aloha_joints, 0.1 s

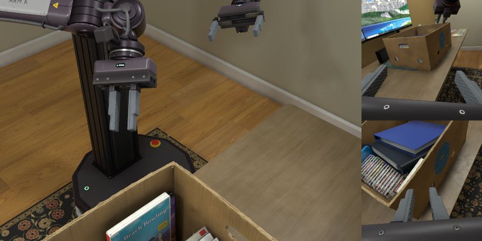R joints 0 56 -20 120 -9 -85 -72, 500 -385 314, 53 -56 -63, -81 -55 -19, 24. L joints 31 68 -93 113 26 24 -152, 386 77 282, 47 -88 -7, -85 -44 -28, 110. Torso joints 876. Camera 1002 -741 828, -54 55 -64, 71 70 0
[0.534, 1.183, -1.622, 1.969, 0.460, 0.427, -2.647, 1.00, 0.004, 0.975, -0.353, 2.092, -0.165, -1.487, -1.264, 0.22, 0.876]

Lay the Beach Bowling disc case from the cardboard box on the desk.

[0.534, 1.185, -1.622, 1.971, 0.459, 0.426, -2.647, 1.00, 0.105, 0.754, -0.283, 1.977, -0.114, -1.607, -1.457, 0.22, 0.876]
